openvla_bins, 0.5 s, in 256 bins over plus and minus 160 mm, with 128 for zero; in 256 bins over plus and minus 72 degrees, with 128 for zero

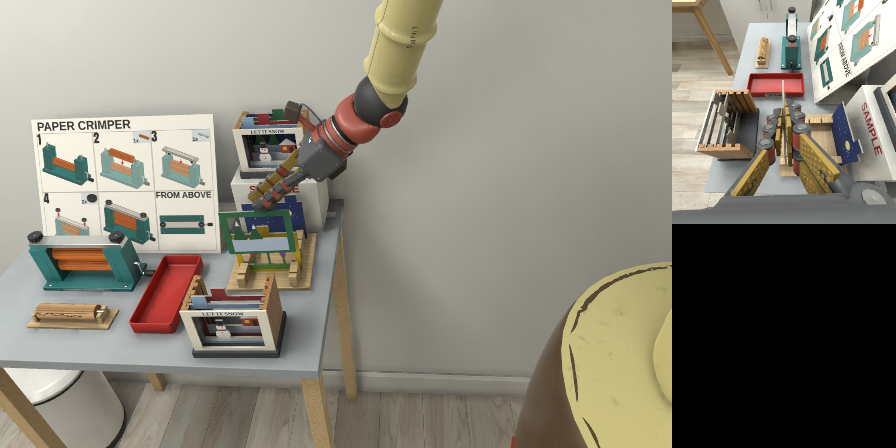R -130 -41 892, -71 53 47, 5 -63 78, 2. Base. Camera 719, -8 -78 -62

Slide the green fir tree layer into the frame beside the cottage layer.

109 133 56 129 125 133 0 128 128 128
